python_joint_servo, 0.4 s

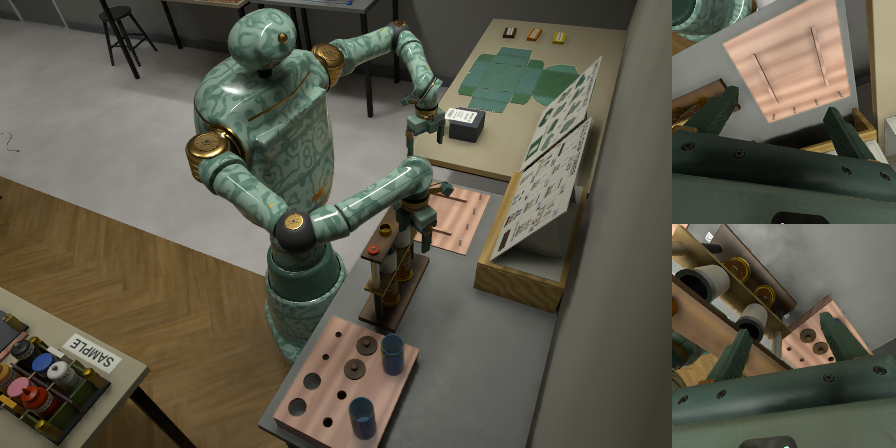R joints 84 17 -79 83 -141 119 138, 498 -56 340, -1 0 -100, 92 -40 -1, 80. L joints 65 80 -73 130 111 -102 -128, 329 347 295, 0 0 -100, 49 87 0, 100. Torso joints 397. Base. Camera 866 -772 1234, -46 53 -72, 82 56 -11
right.servo_j([1.470, 0.291, -1.381, 1.449, -2.458, 2.080, 2.409])
right.gripper.move(0.080)
left.servo_j([1.135, 1.405, -1.265, 2.269, 1.929, -1.777, -2.236])
left.gripper.move(0.100)
torso.move(0.397)
base.move(0.000, 0.000, 0.000)

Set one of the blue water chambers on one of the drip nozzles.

right.servo_j([1.404, 0.415, -1.388, 1.342, -2.443, 1.952, 2.250])
